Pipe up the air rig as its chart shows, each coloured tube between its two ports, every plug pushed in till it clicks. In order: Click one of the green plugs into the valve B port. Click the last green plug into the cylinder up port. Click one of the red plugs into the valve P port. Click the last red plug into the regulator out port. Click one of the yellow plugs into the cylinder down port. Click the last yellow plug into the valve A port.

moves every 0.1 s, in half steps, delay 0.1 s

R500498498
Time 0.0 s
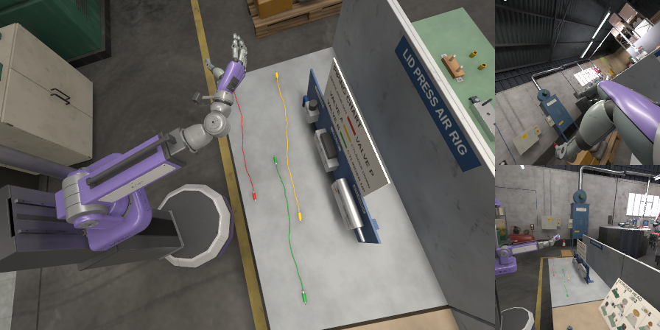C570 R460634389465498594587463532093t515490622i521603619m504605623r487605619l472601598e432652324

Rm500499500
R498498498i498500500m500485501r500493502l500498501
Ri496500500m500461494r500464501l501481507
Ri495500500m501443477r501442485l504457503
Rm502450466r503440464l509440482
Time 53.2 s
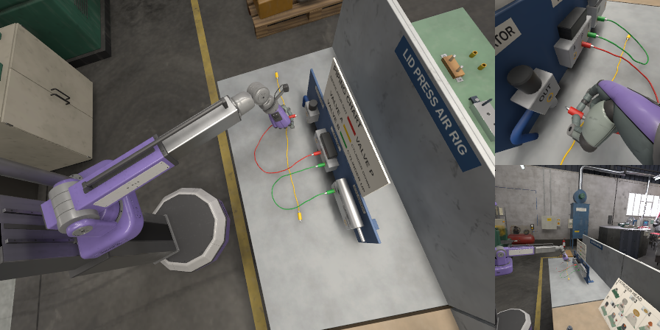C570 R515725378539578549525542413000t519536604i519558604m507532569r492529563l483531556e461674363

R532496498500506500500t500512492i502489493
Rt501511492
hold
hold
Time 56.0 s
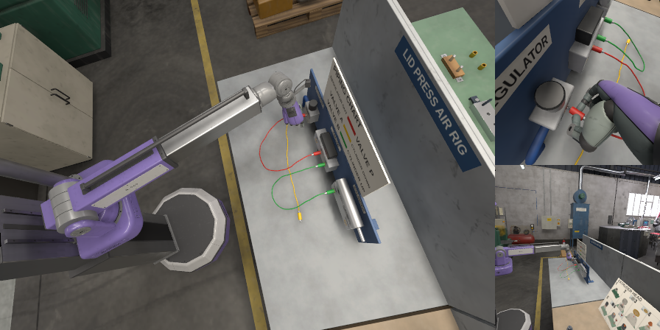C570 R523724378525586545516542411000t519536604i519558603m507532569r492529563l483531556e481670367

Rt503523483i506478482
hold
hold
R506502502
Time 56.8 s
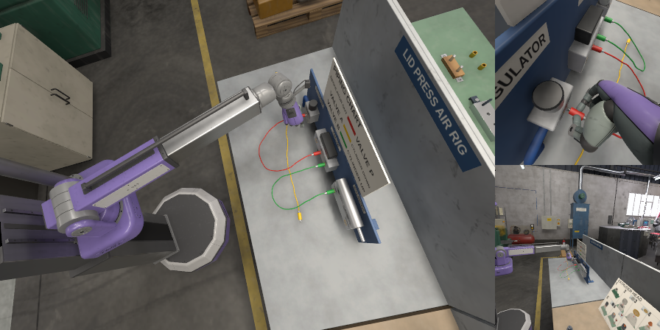C570 R523724378526586545516542411000t518537605i519557603m507532569r492529563l483531556e480670367

R480496493t502520484i504482486r500500499
R486496493t502516488i503486490m501500499r500500498l500500499
Rt501511492i502490494
Rl501500500
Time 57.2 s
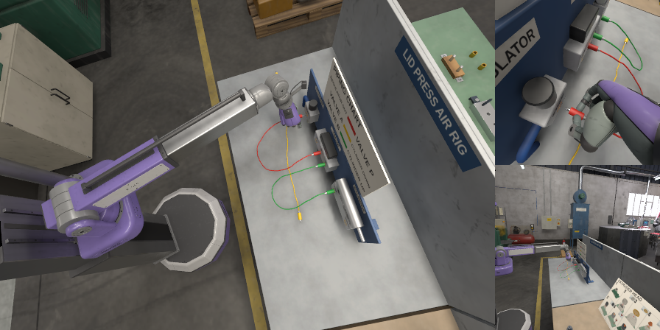C570 R520724377525586545516542411000t517537605i520557603m507532569r492529563l483531555e477670366

Rm500500501l501500501
hold
hold
R504496500516498495500
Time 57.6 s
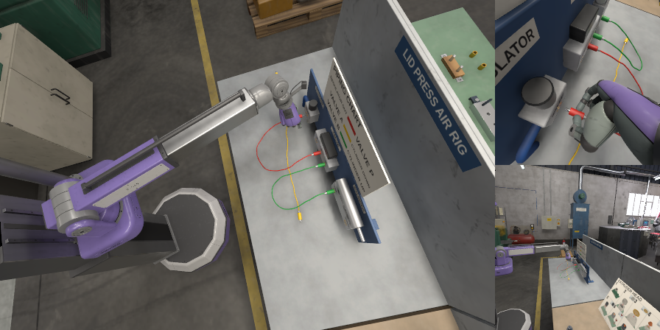C570 R520724377525586545516542411000t517537605i520558604m507532570r492528562l483531555e477670366

R510494501529496490500
R508494499523498492500t502512491i501488492r500501500l501500502
Rt503514489i502486490
Rt503510492i501490493
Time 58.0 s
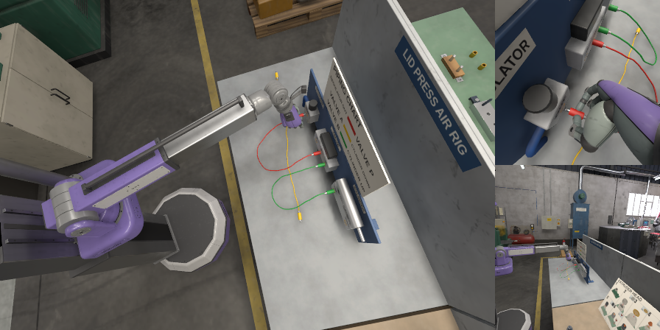C570 R521724378528578556520553417000t517537605i521557604m507532570r492529563l483531555e476670360

hold
Rr499500499
Rt501511492
hold
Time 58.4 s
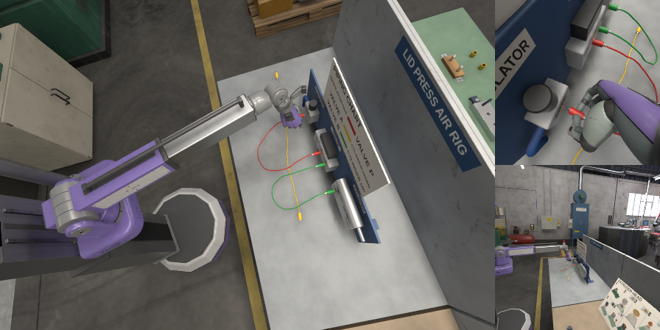C570 R521724378528578556520553417000t518537604i519558603m507532570r492529564l483531556e476670360

R500498498
R502498500
R504498500t501510493i502490495
R506498500
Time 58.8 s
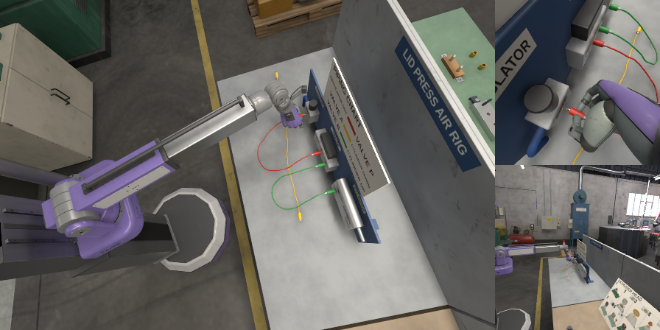C570 R522724378528578556520553417000t517537604i519558603m507532570r492529564l483531556e477670360

R508496501
R508496501
R508496501
R508498501t503511492i501488493
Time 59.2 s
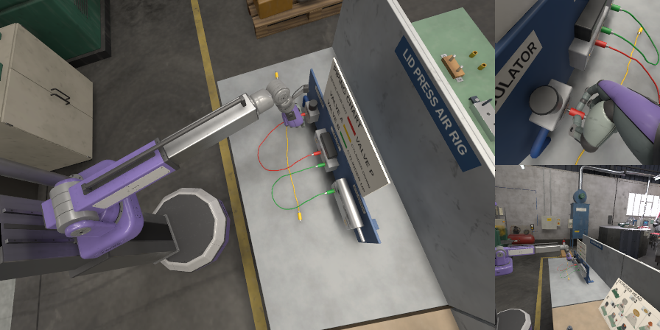C570 R523723379528578556519553417000t516537604i521558604m507532570r492529564l483531556e478670361

R508498503t503513491i501486491
Rt504516489i503484489
Rt503518486i504483487
Rt504520485i505481486
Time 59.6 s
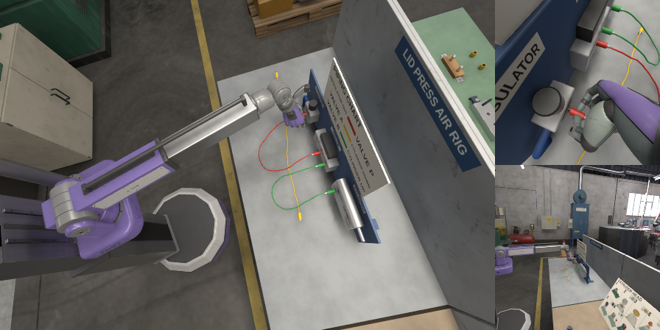C570 R524723379528578556519553417000t517537604i519558603m507532570r492529564l483531556e479670361

Rt504521483i505480484
Rt504522483
R504500500t504523482i505479483
R508502501t504523481i505479482
R512502503
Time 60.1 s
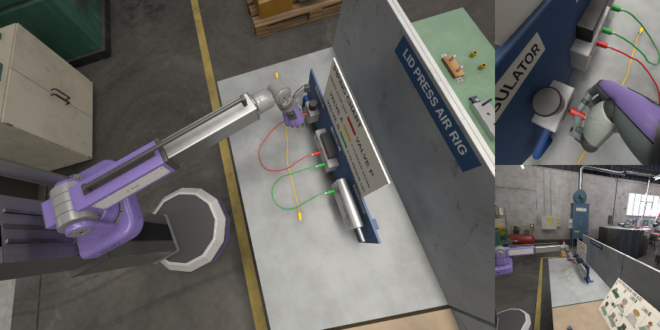C570 R524723379528578556519553417000t516537604i519558603m507532570r492529564l483531556e479670361

R516502503t505523481
R516502505
R514502505
R514502505
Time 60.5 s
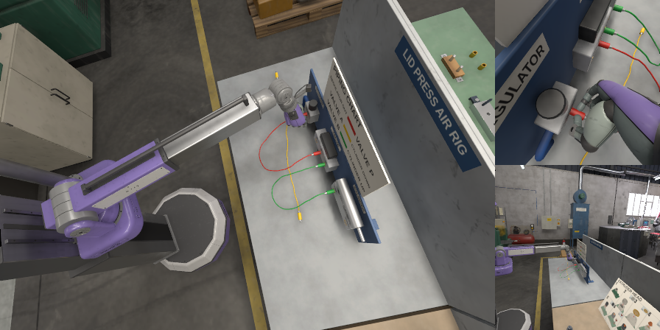C570 R525724379528578556519553417000t516537604i519558603m507532570r492529564l483531556e481671361

hold
hold
R508500505
R502500502
R498500500
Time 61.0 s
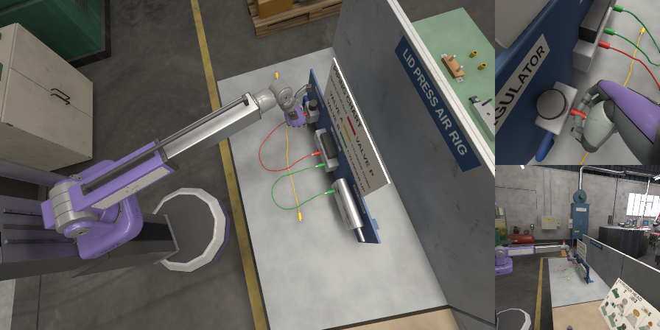C570 R525724379529577556519553417000t516537604i519558603m507532570r492529564l483531556e481671361

R494498500t504518487i504482487r500500499l500500501
Rt501507496i501494496
Rt499500500i500501500r500500499l501500500
R498498498t499499499r499500500l501500500
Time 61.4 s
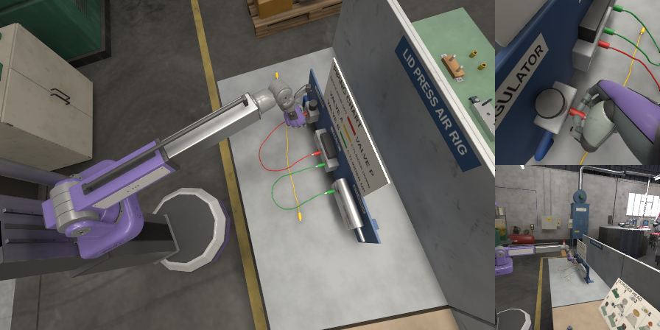C570 R525724379529577556520553417000t517537605i519558603m507532570r492529564l483531556e480670361

Ri500501500r499500500
Rt500499499r499500500
R496494498t500497501i500503501r500500499
R488484495t500493500i499507501m500501505r500500503l500500504
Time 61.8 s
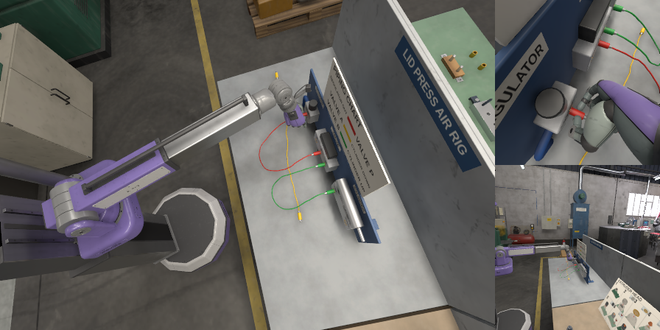C570 R525724379528578556520553417000t516535604i519560604m507532570r492529564l483531556e480670361

R474470492t501491501i498510502m499502509r500501506l500500509
R451456486t501494500i498506501m499502509l500500506
R431446481t501498499i499502500m499503509l500501508
R427450481i500499500m500502507r500501503
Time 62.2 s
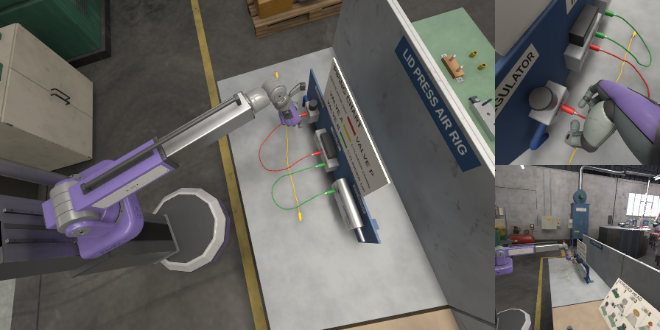C570 R518717378528577556520553417010t517527605i517569605m506534579r492530570l482530563e475666360

R439462486m500501505r500501503l500501505
R465480491m500501503r500501503l500502505
R486492495m500501503r499501503l501501502
Rl501501502
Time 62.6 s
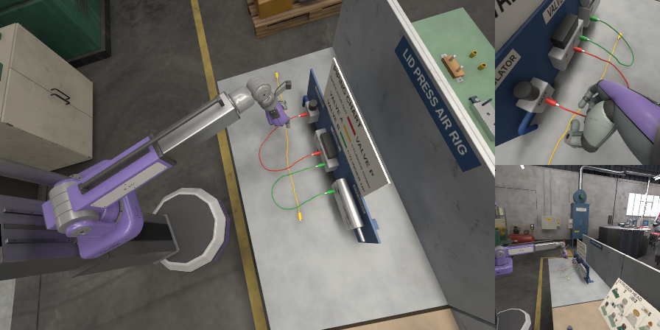C570 R508711375529577556520553417010t517527604i518568605m506536585r492531575l482532569e463660357

Rr500500502l501501502
hold
R499498490498496502500
R502500478492490503500
R505504462484484505500
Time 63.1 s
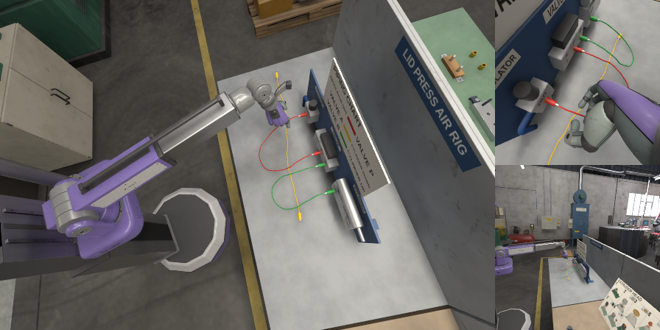C570 R508711375527578556520553417010t517527604i518568605m507536587r492532578l482532570e463659356

R506508450478476504500
R506508444473472506500
R506508440471472508500
R508510438471472508500
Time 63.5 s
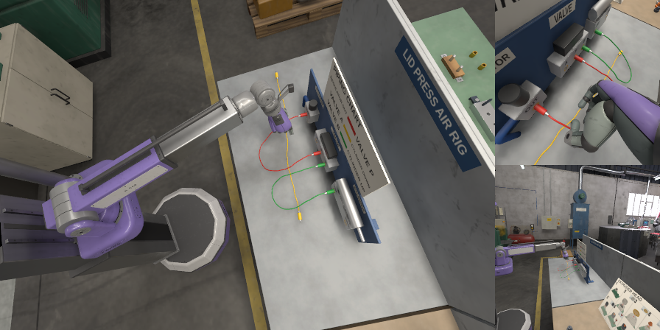C570 R509713366517586548531542415010t517527604i518568605m507536587r492532578l482532570e466660352

R506510440471472508500
R506510440473472508500
R506510442473472508500
R506510442471472506500
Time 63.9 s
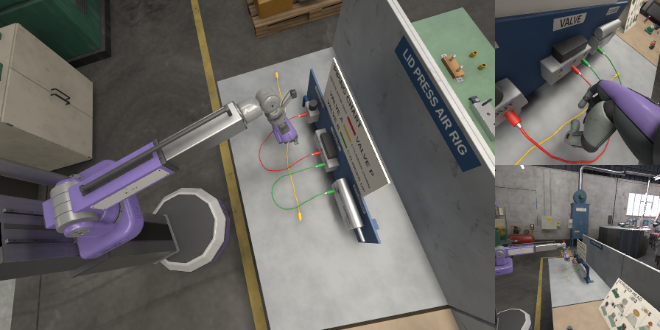C570 R510716353503595532546527416010t517527604i518568605m507536587r492532578l482532570e470662347

R506510442471472506500
R506510442471472506500
R506512442471472508500
R504512442471472508500
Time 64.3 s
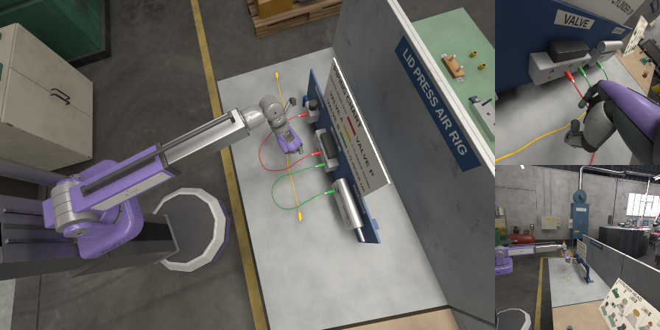C570 R511719341494599512562514423010t517527604i518568605m507536587r492532578l482532570e471665343

R504512442473472508500
R504512442473472506500
R504512442471472506500
R504512444471472506500
